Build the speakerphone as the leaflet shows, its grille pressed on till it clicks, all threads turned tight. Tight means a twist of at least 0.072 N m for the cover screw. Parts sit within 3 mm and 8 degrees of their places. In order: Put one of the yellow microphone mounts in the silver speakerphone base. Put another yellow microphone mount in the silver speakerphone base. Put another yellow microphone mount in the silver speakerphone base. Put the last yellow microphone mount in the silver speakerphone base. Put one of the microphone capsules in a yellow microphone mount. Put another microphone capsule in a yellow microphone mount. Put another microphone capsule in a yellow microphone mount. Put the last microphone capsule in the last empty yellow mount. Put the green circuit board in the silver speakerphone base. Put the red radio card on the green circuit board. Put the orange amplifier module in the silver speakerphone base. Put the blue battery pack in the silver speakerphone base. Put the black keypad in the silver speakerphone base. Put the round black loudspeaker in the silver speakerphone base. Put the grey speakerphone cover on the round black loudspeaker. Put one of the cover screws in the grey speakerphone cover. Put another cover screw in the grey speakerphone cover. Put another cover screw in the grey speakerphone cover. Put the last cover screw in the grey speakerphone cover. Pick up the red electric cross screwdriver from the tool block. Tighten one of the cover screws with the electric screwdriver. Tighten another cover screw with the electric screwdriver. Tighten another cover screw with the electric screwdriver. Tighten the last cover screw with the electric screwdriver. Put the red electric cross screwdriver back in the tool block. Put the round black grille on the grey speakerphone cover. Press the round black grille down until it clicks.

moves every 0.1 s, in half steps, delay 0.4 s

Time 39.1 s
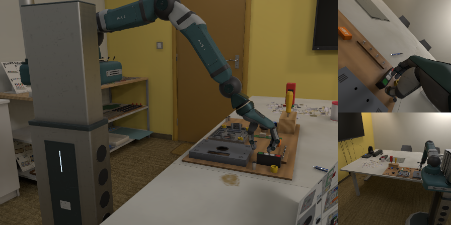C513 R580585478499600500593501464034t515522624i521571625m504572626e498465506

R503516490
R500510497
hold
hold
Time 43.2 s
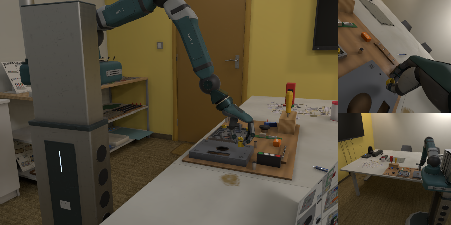C513 R563582495501600500595499470014t515530624i521560626m504559626e496452511

R467502599502480501500
R482500603500478500500
R496500604500478500500t499509498m501496499
R504504598502480501500t499510497
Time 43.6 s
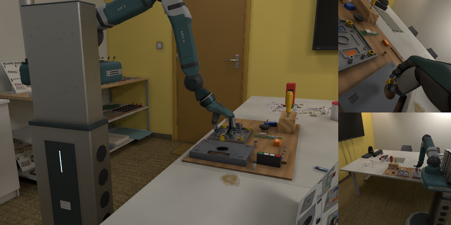C513 R550583514500600500598500481014t515530624i521560626m504559625e495446520

R507510587502482501500
R507518572500484500500t500509498
R505526552500488500500t500507498i500495498m500496498
R504528531
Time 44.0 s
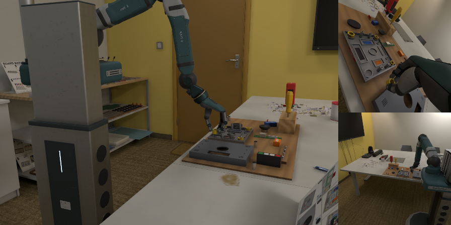C513 R547583536500600500600500498014t515530624i521560626m504559626e496445532

R502524514
R501516506i500496499m500497499
hold
R499502502500500500500
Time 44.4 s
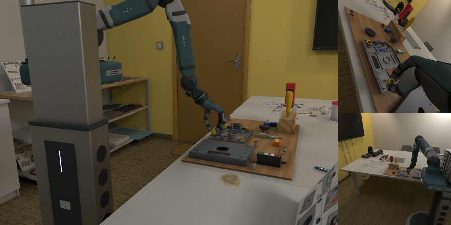C513 R548587549500600500600500508015t514530624i521560625m504559626e498449541

hold
hold
R500500497498498499500
R500500497497496498500
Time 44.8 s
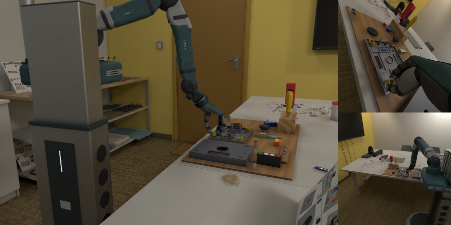C513 R549590550500600500600500508015t514530624i521560625m504559626e499452542

R498502499497496498500
R500504500
R500506500
R500506500
R500506500
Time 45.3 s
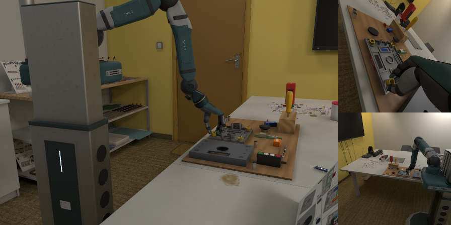C513 R549590550501600499600499510015t514530624i521560625m504559626e499452542

hold
hold
hold
Rt500504499i500498499m500498499
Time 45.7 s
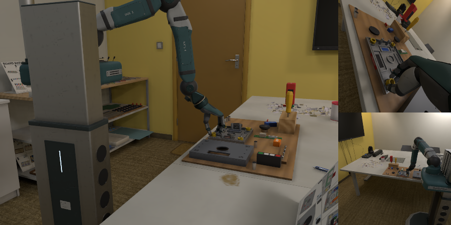C513 R549592550501600498599499511015t514530624i521560625m504559626e500453542

Rt500501500i500499500m500499500
Rt500498500i500502500m500502500
Rt500496500i500504500m500504500
hold
Rt500498500i500504500m500504500
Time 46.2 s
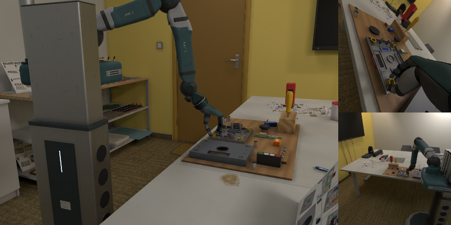C513 R549592550501600498599499511015t514530624i522560625m504560626e500454542

Rt500501500m500504500
Rt501502500
R500494500m500501499
R500482500
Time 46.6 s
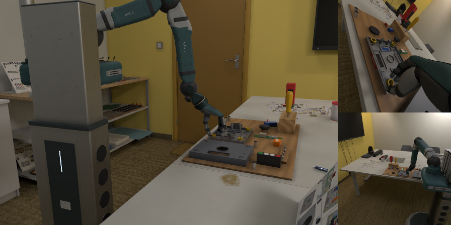C513 R549592550501600498599499511022t514526624i522564625m504563626e500454542

R500476500
R500478500
R500486500
R500494500
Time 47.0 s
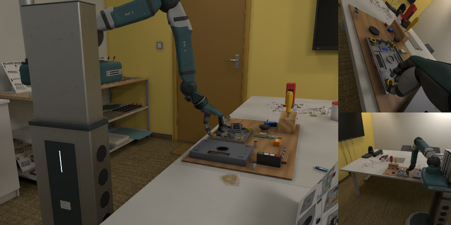C513 R549591550501600498599499511023t515528624i522566625m504566625e500453542

hold
hold
Rt500499501i499502501m500499500
Rt500491502i499512502m501493496
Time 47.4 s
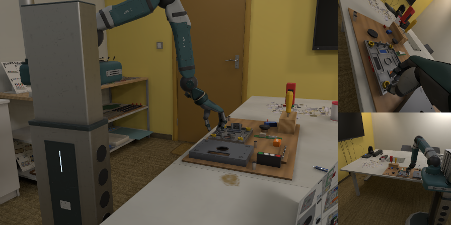C513 R549587550501600498599499511023t515528624i522566625m504566625e498449542

Rt500477502i497526502m501482478
Rt500467499i495533498m502480462
Rt500469497i495527496m503486461
Rm501497474
Rm500500487
Rm500500493
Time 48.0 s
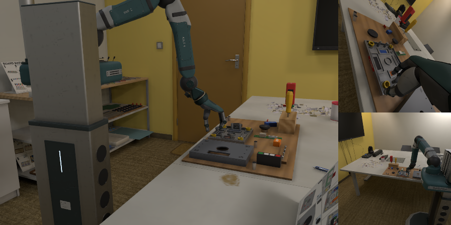C513 R549587550501600498599499511040t515513627i520585628m503552611e498449542

Ri500501500
R504498498t500515501i499489501
R509498495
R516498487500502500500t500514501i500488501
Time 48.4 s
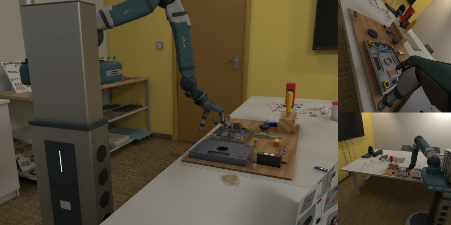C513 R549587550501600498599499511071t515489623i515605624m506544577e498449542

R525498481500506500500t500511500i500488500
R531498476501506498500t500512500i500487500
R538498471501508498500t500512500i500489500
R546496465501508498500t500511500i500488500
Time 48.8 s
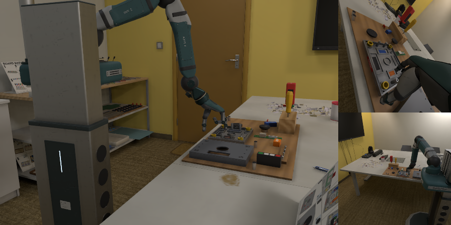C513 R550587549501600498599499510053t515502625i515595625m506544574e498449542

R550494463501508498500t500509500i500488500
R551496461500508497500t500508500i500488500
R551496461500508497500t500508500i500494500
R551496461501508498500t500504500i500495500
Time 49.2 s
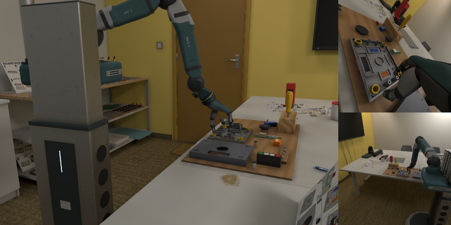C513 R558586543502600499600498505033t515515625i515581625m506544574e499451539

R548496462501508498500t500504500
R547498463500506497500t500503499i500494499
R546498465500506497500t500502500i500499500
R540500468501506498500t500501500
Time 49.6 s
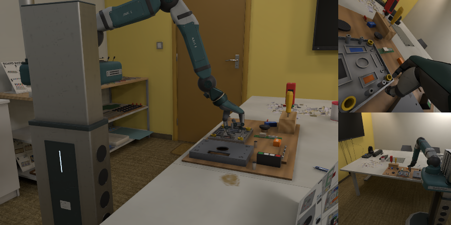C513 R569585535503600499600497498017t515524625i515569626m506544574e500454534

R535500472501506498500
R530502475
R526502480500502497500
R520506485
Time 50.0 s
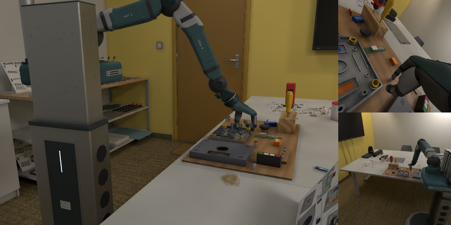C513 R579585528504600499600496493012t515527624i515565625m506544574e502458530

R514508488500502500500
R509508492
R504510495
R501508498
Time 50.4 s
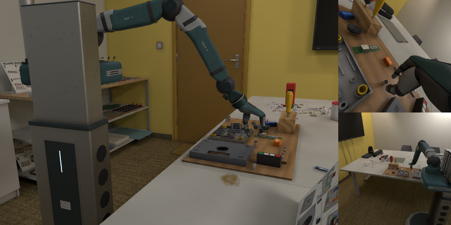C513 R586586523505600499599495490012t515527625i515566626m506544574e503463528

hold
hold
hold
R499506507
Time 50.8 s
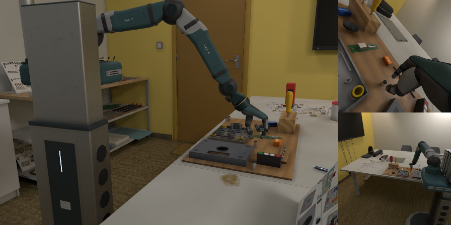C513 R588588521504600499599496490012t515527625i515566626m506544574e504466527

R500514513501498498500
R500524510
R499528504
R500524503
R499516502
R500506500
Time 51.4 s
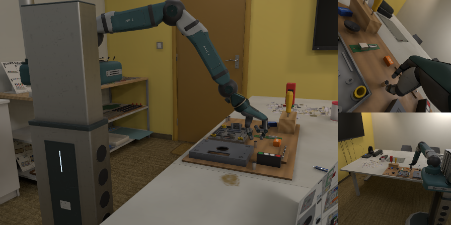C513 R588589523505600499599495490012t515527625i515566626m506544574e504467527

R500502500
hold
hold
Rt500506500i500494500
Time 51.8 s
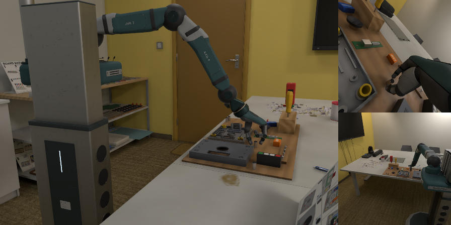C513 R588595523505600500599495490012t515527625i515566626m506544574e505472528

hold
Ri501494500
Rt500505500i501494500
Rt500505500i501494500
Rt500502499i500498499
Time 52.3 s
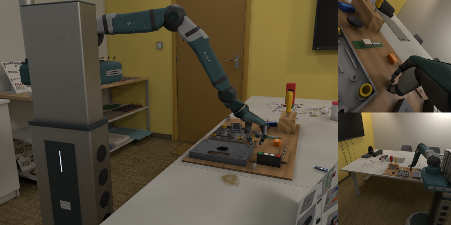C513 R588595523505600500599495490009t515530625i515564626m506544574e505472528

Rt501505498i501494498m500500499
Rt501507497i501493497m500500497
R500498500t501508498
R498486503i501493498m500500497
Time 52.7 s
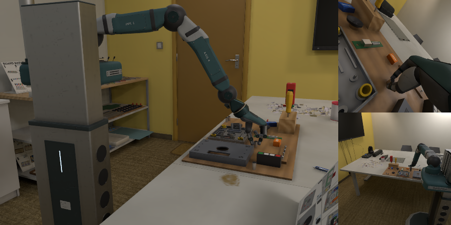C513 R588595523505600500599495490003t515533625i516559626m506544574e505472528

R491472508500498500500m500500497
R477462523500496500500m500500497
R463462537500494500500
R459466542500494500500m500500497
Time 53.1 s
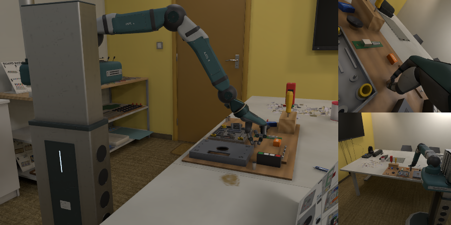C513 R588594524505600500599495490002t515534624i516558625m506544571e505472528

R459476539500494500500
R467492535500494500500
R477504525m500501498
R486512514500498503500
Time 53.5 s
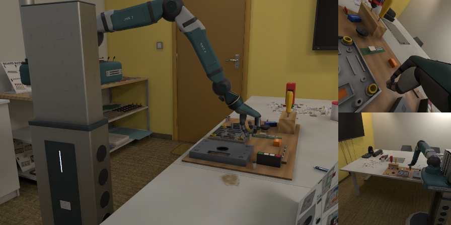C513 R582587529506600500600494494002t515534625i516558626m506544568e503463530

R495516506
hold
hold
hold
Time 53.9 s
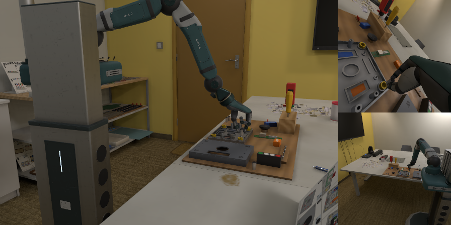C513 R575585535506600500600494497002t515534625i516558626m506545566e502457533

R500500500
hold
R500502500
R500504500499500502500
R501506498
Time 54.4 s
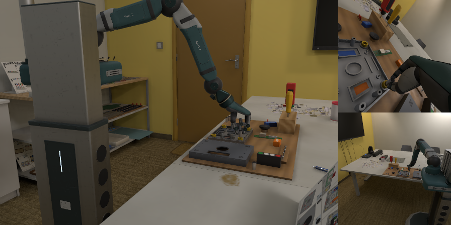C513 R575587536505600500600495498002t515534625i516558626m506545565e502458534

R500506500
R500506500
R500508500500500500500
hold
hold
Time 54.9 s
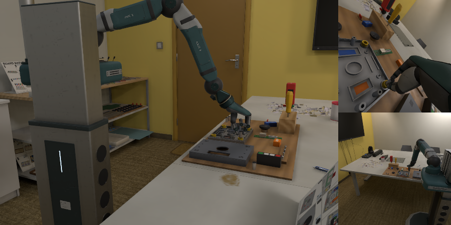C513 R575588536504600500600496498002t515534625i516558626m506545565e502459534

hold
hold
hold
R499502502
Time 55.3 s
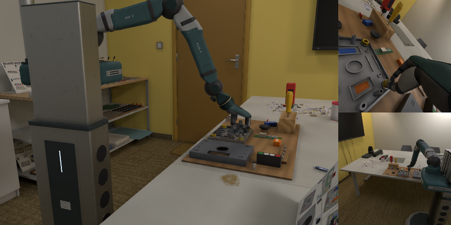C513 R575589536504600500600496498002t515534625i516558626m506545565e503460534

R499506502
R499506502
R500504500
hold
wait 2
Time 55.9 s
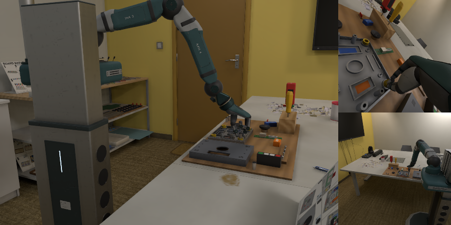C513 R575590536504600500600496498002t515534625i516558626m506545565e503461534

Rt500504499i500496499
Rt499500500i500499500
Rt500498500i500502500
Rt500496500i500504500
Rt500495500i499506500m500500502
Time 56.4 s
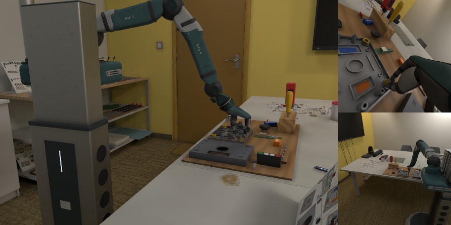C513 R575591536504600500600496498002t515534625i516558626m506545565e503461534

Ri499505500m500499505
Rt500499500m500500504
Rm500498505
Rm500499504
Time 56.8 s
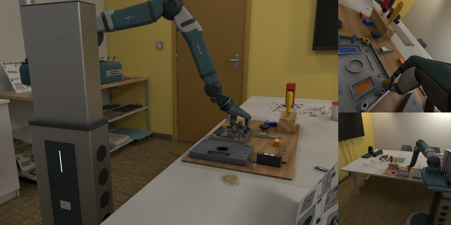C513 R575590536504600500600496498007t515531625i516561626m506545565e503461534

Ri500499500m500499504
R500494500
R500480497
R498474483
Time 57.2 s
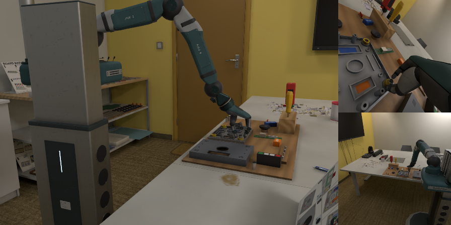C513 R575590536504600500600496498010t515529625i515565626m507543571e503461534

R497478459496500499500
R495484435491500498500
R494490414487500497500
R491494401486500499500
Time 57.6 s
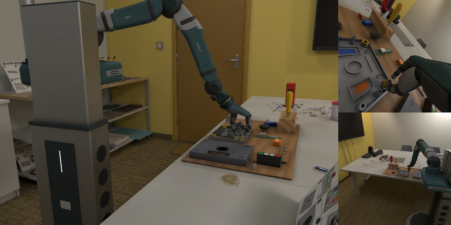C513 R575588535505600500600495498009t515529625i515564626m507543574e502460534

R492496397484500500500
R491496396483500499500
R491498396483500499500
R491500396483500499500
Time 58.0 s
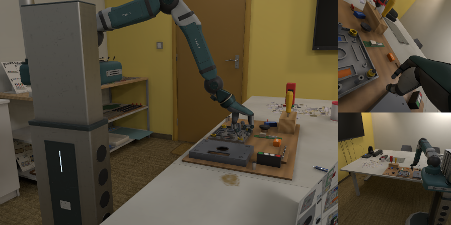C513 R574585520506599492600494498009t515529625i515564626m507543574e501456527

R492500394483500502500
R491500401483500502500
R491502411486500502500
R493504425489500501500
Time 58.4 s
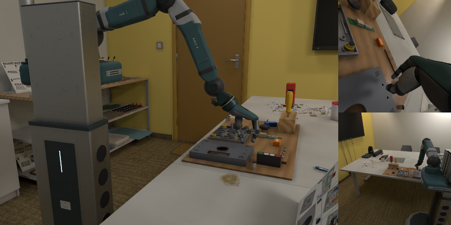C513 R572584497506598480600493499009t515529625i515564626m507543574e499457517

R494508439489500501500
R495512458
R497514478496500499500
R499512492
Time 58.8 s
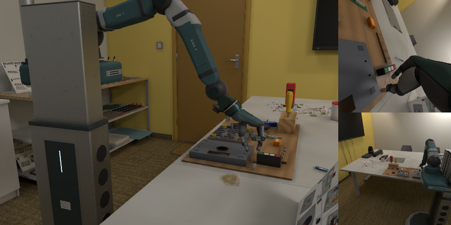C513 R571584476505595469600495499009t515529625i515564626m507543574e497459507

R500506497
hold
hold
R499506507500498500500t500498500i500502500
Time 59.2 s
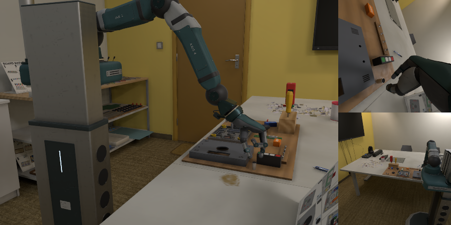C513 R570587469505593465600495500009t515529625i515564626m507543574e496463503

R500514513
R500526510500498500500
R501532506
R500526503
R499518502
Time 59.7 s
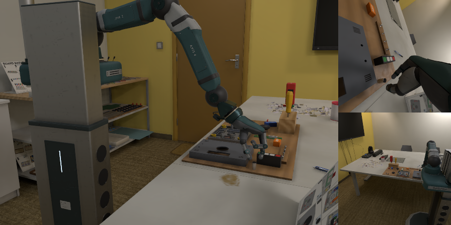C513 R570588470505593464600495501011t515528625i515565626m507543574e497464503

R500508500
hold
hold
hold
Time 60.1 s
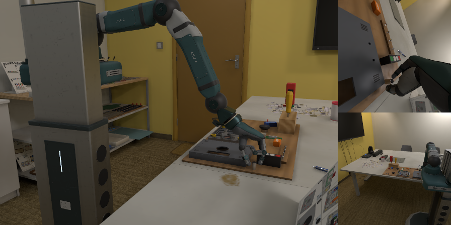C513 R570594470505593464600495501012t515527625i515566626m507543574e498469503

hold
R499500502
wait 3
Rt500507500i500493500
hold
Ri500492500
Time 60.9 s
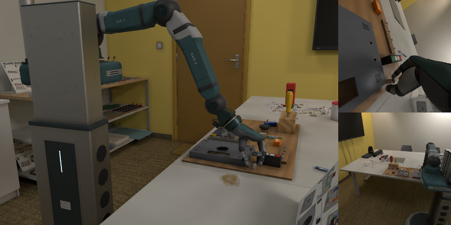C513 R570595471505593464600495501012t515527625i515566626m507543574e498470503

Rt500506500i501492500
Rt500502499i500496499
Rt501505498i501493497m500500499
Rt501507497i502491496m500500497
Rt501509497i501493496
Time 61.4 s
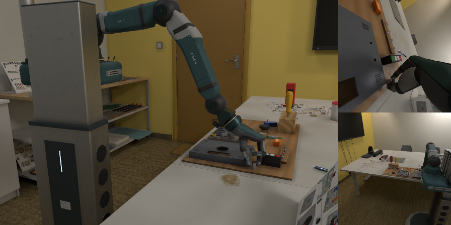C513 R570595471505593464600495501003t515533625i515560627m507543574e498470503

R502492501t501511498i502491498m500500497
R500478503m500500497
R497462513500498500500
R492452529500496500500i501489496m500500497
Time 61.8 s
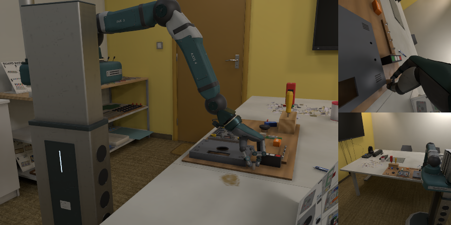C513 R570595471505593464600495501002t515533624i516557626m507543572e498470503

R485454552499492502500
R478466572499488502500m500500497
R476480585502486501500
R475490593502486501500
